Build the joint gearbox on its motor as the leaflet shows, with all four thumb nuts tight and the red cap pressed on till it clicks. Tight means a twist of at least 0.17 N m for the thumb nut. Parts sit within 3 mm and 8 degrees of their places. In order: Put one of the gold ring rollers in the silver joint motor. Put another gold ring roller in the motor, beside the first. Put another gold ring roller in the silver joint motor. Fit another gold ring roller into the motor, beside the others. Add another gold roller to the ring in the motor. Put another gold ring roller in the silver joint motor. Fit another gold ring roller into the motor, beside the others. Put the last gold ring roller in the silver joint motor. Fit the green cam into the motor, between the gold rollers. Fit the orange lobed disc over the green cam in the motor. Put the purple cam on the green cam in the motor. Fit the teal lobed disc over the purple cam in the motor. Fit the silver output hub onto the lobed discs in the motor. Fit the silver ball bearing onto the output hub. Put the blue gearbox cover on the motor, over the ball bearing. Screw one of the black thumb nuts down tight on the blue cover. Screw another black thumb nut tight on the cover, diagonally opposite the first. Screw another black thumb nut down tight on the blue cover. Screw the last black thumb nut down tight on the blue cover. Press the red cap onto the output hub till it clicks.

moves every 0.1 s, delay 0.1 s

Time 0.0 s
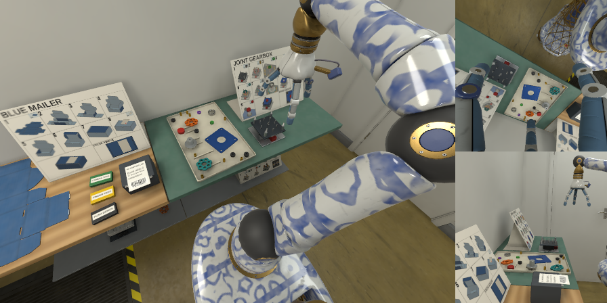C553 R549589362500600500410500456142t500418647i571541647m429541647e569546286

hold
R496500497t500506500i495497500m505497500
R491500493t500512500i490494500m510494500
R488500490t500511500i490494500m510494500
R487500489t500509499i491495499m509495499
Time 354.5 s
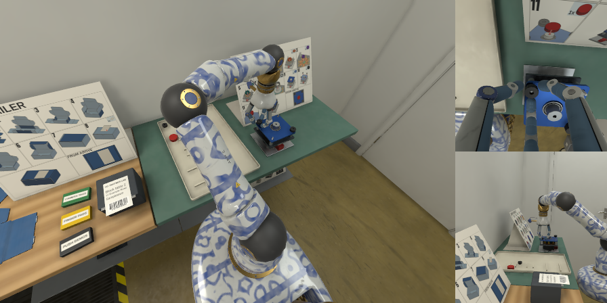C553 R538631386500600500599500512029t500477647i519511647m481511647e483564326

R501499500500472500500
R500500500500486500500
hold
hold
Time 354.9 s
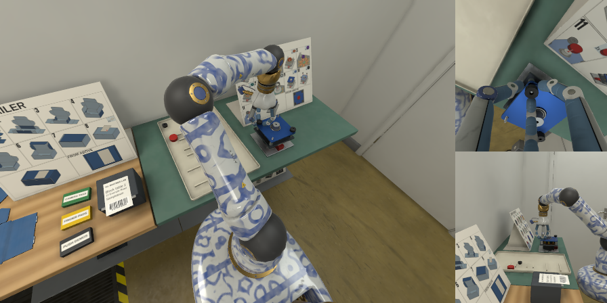C553 R538631386500600500584500554029t500477647i519511647m481511647e486560324

hold
hold
hold
R501499500500503500500t500505500i495498500m505497500
R501499501500507500500
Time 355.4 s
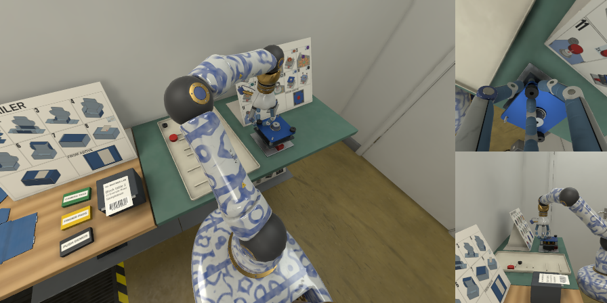C553 R538631386500600500584500553029t500477647i519511647m481511647e486560324

R501499501500514500500t500505500i495497500m505497500
R501500501500522500500t500503500i499499500
R500500500500536500500t500504498i496498497m505497497e490514507
R500500500500548500500t500507496i491496495m508494495
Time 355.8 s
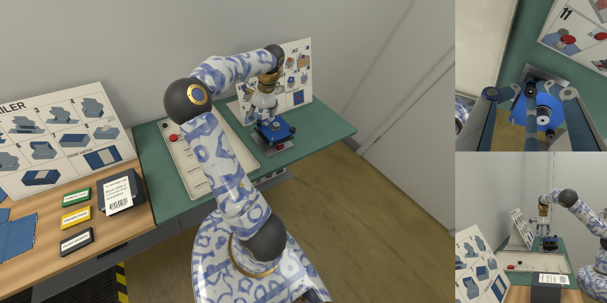C553 R538630386500600500598500519020t500481647i516508647m485510647e483564326

R500500501500553500500t500510495i488495494m510492494e489520510
R500499501500554500500m510492494
R500499501500554500500t500509496e491520509
R500499500500554500500m509491494
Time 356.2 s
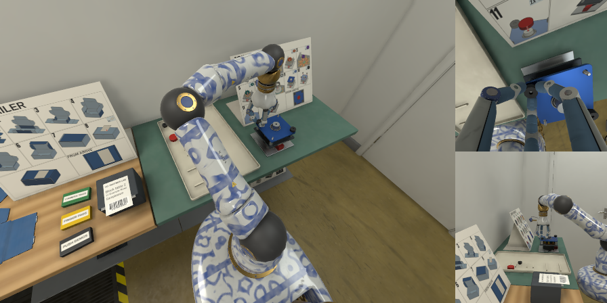C553 R538630386500600500582500443019t500482646i515508646m486510647e479572330

R501500500500555500500m509490494e493519509
R501500500500555500500i488498495m508488494
R500499500500555500500i488500495m506485494e495519509
R500499500500555500500
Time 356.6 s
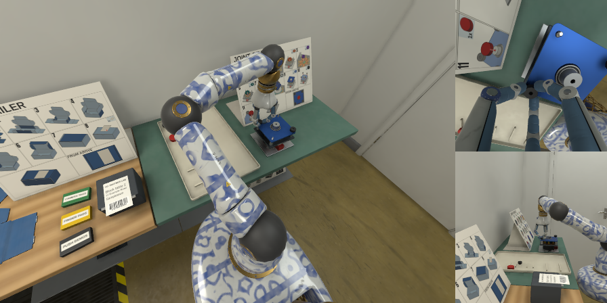C553 R538630386500600501513501401018t500483646i516505646m488513646e477580334

R500500500500555500500i487502496m506484494
R499500501500552500500i488504496m505483494e499516508
R499500501500541500500
R500500501500529500500
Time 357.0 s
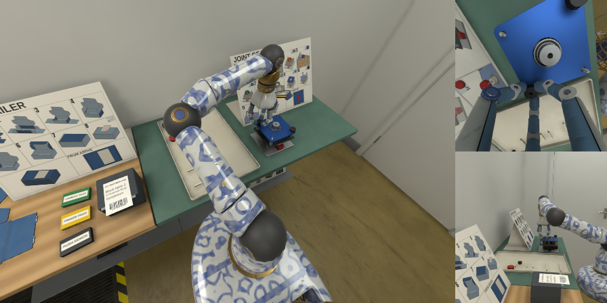C553 R538630386500600501448501415018t500483646i516506646m487511646e476585336

R501500500500515501500i485502495
hold
hold
hold
